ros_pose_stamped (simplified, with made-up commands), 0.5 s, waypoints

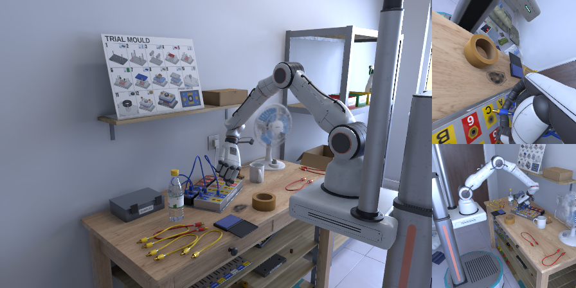R 634 -11 71, 31 16 -94, -76 63 -15, 0, tips 23 52 153, 26 80 156, 9 62 91, -14 58 82, -31 58 74. Base. Camera -311 1085 641, 65 -71 -25, -74 -67 0
pose: {position: {x: 0.6345, y: -0.0110, z: 0.0712}, orientation: {x: -0.430, y: 0.885, z: 0.004, w: 0.180}}
gripper: {position: 0.0000}
thumb: {thumb_x: 0.0226, thumb_y: 0.0516, thumb_z: 0.1529}
index: {index_x: 0.0259, index_y: 0.0803, index_z: 0.1560}
middle: {middle_x: 0.0090, middle_y: 0.0620, middle_z: 0.0911}
ring: {ring_x: -0.0137, ring_y: 0.0577, ring_z: 0.0818}
little: {little_x: -0.0307, little_y: 0.0585, little_z: 0.0736}
base: {forward: 0.0000, left: 0.0000, turn_left: 0.000}

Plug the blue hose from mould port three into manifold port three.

pose: {position: {x: 0.6139, y: -0.0404, z: 0.0897}, orientation: {x: -0.350, y: 0.907, z: 0.111, w: 0.206}}
thumb: {thumb_x: 0.0292, thumb_y: 0.0799, thumb_z: 0.1370}
index: {index_x: 0.0325, index_y: 0.0523, index_z: 0.1371}
middle: {middle_x: 0.0090, middle_y: 0.0639, middle_z: 0.0892}
ring: {ring_x: -0.0145, ring_y: 0.0604, ring_z: 0.0798}
little: {little_x: -0.0304, little_y: 0.0589, little_z: 0.0724}
base: {forward: 0.0000, left: 0.0001, turn_left: 0.000}
